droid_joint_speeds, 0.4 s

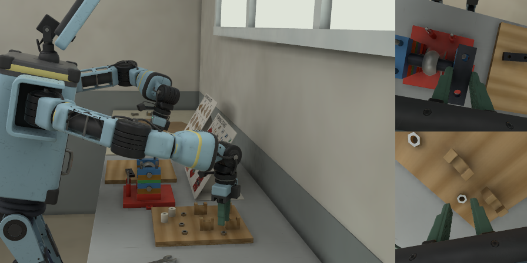R joints 91 51 -94 67 88 -77 -125, 541 -437 68, -1 -1 -100, 62 78 -2, 31. L joints 112 14 -104 89 -62 87 -118, 394 34 195, -33 4 -94, 14 99 0, 27. Torso joints 501. Base. Camera 70 -1742 648, 27 94 -22, 96 -27 3

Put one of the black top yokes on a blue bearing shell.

[0.00, 0.00, 0.00, 0.00, 0.00, 0.00, 0.00, 0.72, -0.02, 0.00, -0.01, 0.01, -0.02, -0.02, 0.01, 0.86, 0.000, 0.000, 0.000, 0.000]
